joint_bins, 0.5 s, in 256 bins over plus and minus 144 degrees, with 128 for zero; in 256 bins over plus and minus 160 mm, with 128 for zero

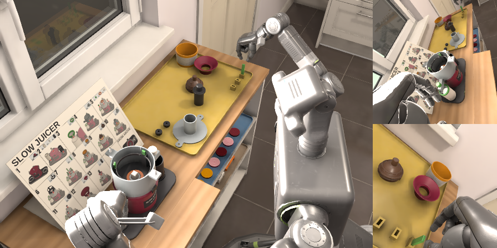R joints 138 132 -94 100 74 -84 -13, 189 -686 911, 0 0 -100, 92 -40 0, 7, tips 15 31 124, 16 63 126, 6 44 74, -10 40 66, -21 39 59. L joints 102 49 -48 81 114 -107 -32, 459 259 1154, 0 0 -100, -20 98 0, 32, tips 15 -23 124, 24 -70 125, 6 -70 125, -10 -40 66, -22 -39 59. Torso joints 222. Base. Camera 261 667 1957, 8 -67 -74, -99 -13 0

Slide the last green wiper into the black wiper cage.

128 130 125 128 127 131 128 31 128 125 128 127 131 128 128 128 128 128 128 128 128 128 128 128 128 128 128 128 128 128 85 128 128 128 128 128 128 128 128 128 128 128 128 128 128 128 128 128 128 128
